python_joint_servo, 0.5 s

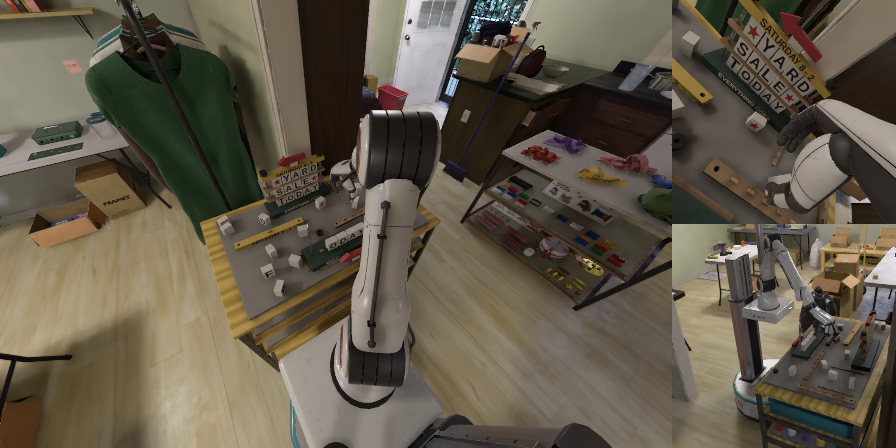R joints 35 22 105 37 28 -86, 621 -305 159, 1 -16 -99, 100 9 -1, 65, tips 21 23 176, 34 109 178, 9 110 178, -14 57 94, -30 56 84. Torso joints 540. Base. Head -31 49. Camera 8 114 804, 56 -34 -75, -52 -85 0
arm.servo_j([0.607, 0.393, 1.836, 0.643, 0.490, -1.504])
arm.gripper.move(0.065)
arm.move_thumb(0.021, 0.023, 0.176)
arm.move_index(0.034, 0.109, 0.178)
arm.move_middle(0.009, 0.110, 0.178)
arm.move_ring(-0.014, 0.057, 0.094)
arm.move_little(-0.030, 0.056, 0.084)
torso.move(0.540)
base.move(0.000, 0.000, 0.000)
head.move(-0.548, 0.850)

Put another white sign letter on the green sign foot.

arm.servo_j([0.584, 0.653, 1.478, 0.486, 0.438, -1.404])
arm.move_index(0.034, 0.110, 0.178)
arm.move_middle(0.008, 0.109, 0.178)
